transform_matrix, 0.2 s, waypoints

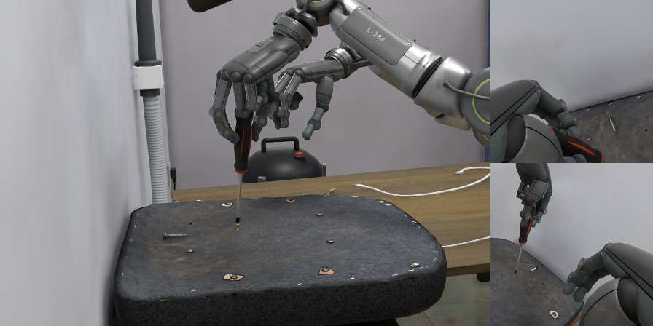R 828 -82 374, 27 41 -87, 70 54 47, 44, tips 18 24 148, 28 86 149, 8 86 149, -12 48 79, -26 47 71. L 887 180 416, 9 2 -100, -81 -57 -8, 19, tips 17 -38 147, 28 -73 148, 8 -76 148, -12 -50 67, -26 -49 61. Camera 677 1450 672, 16 -96 -23, -99 -15 -4
right matrix: -0.660 0.702 0.267 0.828 0.737 0.537 0.411 -0.082 0.145 0.468 -0.872 0.374; gripper: 0.044; thumb: 0.018 0.024 0.148; index: 0.028 0.086 0.149; middle: 0.008 0.086 0.149; ring: -0.012 0.048 0.079; little: -0.026 0.047 0.071
left matrix: 0.573 -0.815 0.090 0.887 -0.819 -0.574 0.020 0.180 0.035 -0.085 -0.996 0.416; gripper: 0.019; thumb: 0.017 -0.038 0.147; index: 0.028 -0.073 0.148; middle: 0.008 -0.076 0.148; ring: -0.012 -0.050 0.067; little: -0.026 -0.049 0.061

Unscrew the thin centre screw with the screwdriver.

right matrix: -0.660 0.704 0.262 0.829 0.735 0.535 0.417 -0.082 0.153 0.468 -0.870 0.374; middle: 0.008 0.087 0.148; ring: -0.012 0.048 0.078; little: -0.025 0.047 0.071
left matrix: 0.837 -0.541 0.080 0.877 -0.546 -0.836 0.053 0.174 0.038 -0.088 -0.995 0.411; gripper: 0.004; thumb: 0.020 -0.060 0.140; index: 0.026 -0.065 0.145; middle: 0.007 -0.063 0.143; little: -0.025 -0.049 0.061
